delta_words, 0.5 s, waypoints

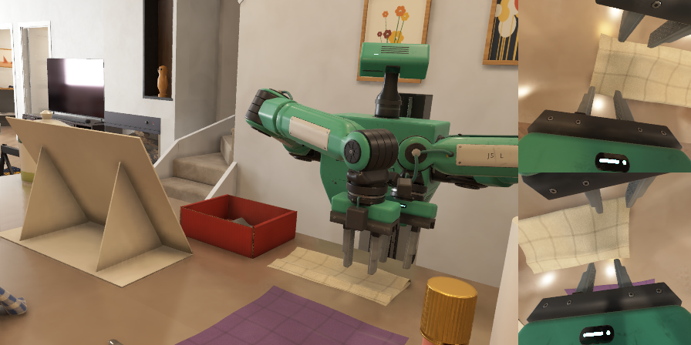R 200 306 731, 3 100 4, 81 0 -58, 36. L 286 321 795, -12 97 -19, -81 1 58, 36. Base. Camera 1286, 1 20 98, 100 -6 0

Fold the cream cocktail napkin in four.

R right 35 down 13 near 6 tipaway 0 L down 1 tipaway 0 B500500500
